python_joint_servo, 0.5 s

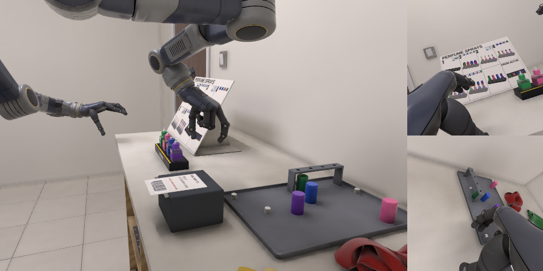R joints 45 84 -109 104 60 -107 150, 423 -293 967, 1 -3 -100, 1 -100 3, 65, tips 15 7 124, 24 86 125, 7 87 125, -10 41 65, -21 39 59. L joints 16 43 25 34 65 -91 -85, 604 199 929, 16 -73 -66, -57 48 -66, 96, tips 15 12 123, 21 -106 124, 4 -106 125, -13 -107 122, -28 -104 102. Torso joints 657. Base. Camera -263 -584 1149, 89 39 -24, 41 -91 1
right.servo_j([0.789, 1.470, -1.896, 1.809, 1.050, -1.864, 2.623])
right.gripper.move(0.065)
right.move_thumb(0.015, 0.007, 0.124)
right.move_index(0.024, 0.086, 0.125)
right.move_middle(0.007, 0.087, 0.125)
right.move_ring(-0.010, 0.041, 0.065)
right.move_little(-0.021, 0.039, 0.059)
left.servo_j([0.284, 0.750, 0.444, 0.601, 1.128, -1.581, -1.480])
left.gripper.move(0.096)
left.move_thumb(0.015, 0.012, 0.123)
left.move_index(0.021, -0.106, 0.124)
left.move_middle(0.004, -0.106, 0.125)
left.move_ring(-0.013, -0.107, 0.122)
left.move_little(-0.028, -0.104, 0.102)
torso.move(0.657)
base.move(0.000, 0.000, 0.000)

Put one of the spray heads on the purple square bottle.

right.servo_j([1.212, 1.568, -2.015, 1.963, 1.008, -1.743, 2.585])
right.gripper.move(0.096)
right.move_thumb(0.015, -0.013, 0.123)
right.move_index(0.023, 0.105, 0.124)
right.move_middle(0.007, 0.107, 0.125)
right.move_ring(-0.010, 0.041, 0.066)
left.servo_j([0.284, 0.750, 0.444, 0.601, 1.127, -1.580, -1.479])
